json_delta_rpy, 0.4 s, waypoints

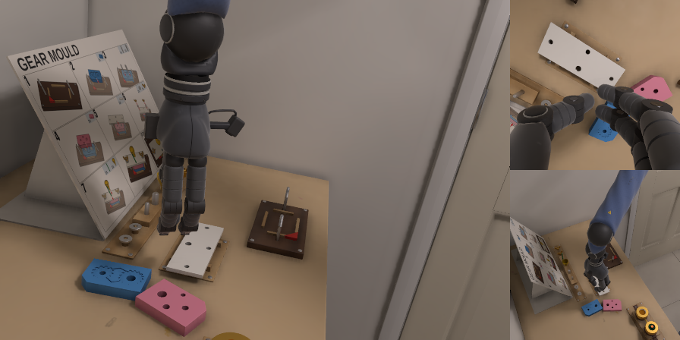R 815 -124 904, 0 0 -100, -78 63 0, 2, tips 0 -12 177, 15 13 178, -15 12 178. Base. Camera 438 355 1243, 44 -81 -38, -84 -52 16

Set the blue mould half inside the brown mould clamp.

{"arm": {"position": {"x": 9.6, "y": 38.4, "z": -5.6}, "rotation": {"roll": 0.2, "pitch": -0.4, "yaw": -10.7}, "grip": 0.41, "thumb": {"thumb_x": 0.0, "thumb_y": -32.8, "thumb_z": 0.1}, "index": {"index_x": 0.0, "index_y": 30.5, "index_z": 0.0}, "middle": {"middle_x": 0.0, "middle_y": 32.1, "middle_z": 0.0}}, "base": {"forward": 0.0, "left": 0.1, "turn_left": 0.0}}
